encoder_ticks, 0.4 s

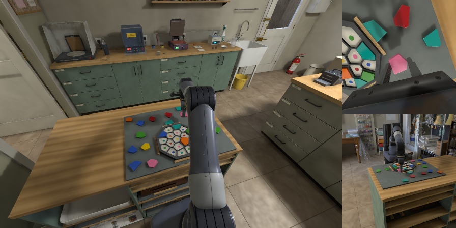R joints 15 59 45 0 75 -87, 659 -158 927, 1 0 -100, 95 -30 1, 46. Torso joints 499. Base. Camera 23 128 1532, 71 -22 -66, -29 -96 0
2217,2725,2561,2051,2899,1054,46,499,0,0,2048

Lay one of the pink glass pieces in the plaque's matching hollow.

2184,2542,2904,2052,2742,929,42,499,0,0,2048
